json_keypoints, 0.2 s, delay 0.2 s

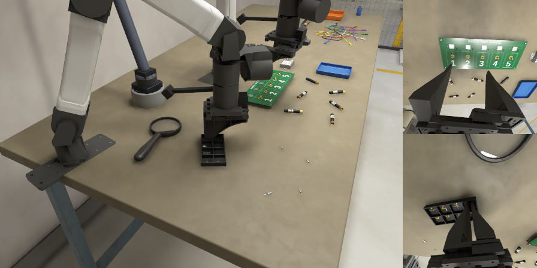R 270 -64 15, 1 0 -100, -61 79 0, 6. L 265 241 107, -3 4 -100, -1 100 4, 75. Camera 633 -535 436, -51 64 -57, 79 62 -2
{"right": {"points": [269.7, -63.7, 134.9, 278.4, -74.2, 14.9, 262.3, -53.4, 14.8]}, "left": {"points": [268.9, 235.9, 226.5, 264.8, 288.5, 108.8, 265.4, 193.6, 104.6]}}

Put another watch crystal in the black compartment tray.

{"right": {"points": [270.2, -62.5, 146.1, 277.3, -74.9, 26.2, 261.7, -53.7, 26.0]}}
